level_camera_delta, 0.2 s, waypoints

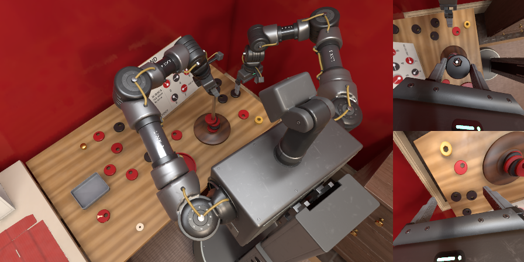R 234 1023 859, 0 100 0, -82 0 -57, 110. L 65 877 725, 38 91 14, 34 0 -94, 54. Base. Camera 1210, -1 86 51, 100 1 0

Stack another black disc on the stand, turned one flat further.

R500500500 L500506500500500500491 B500500500
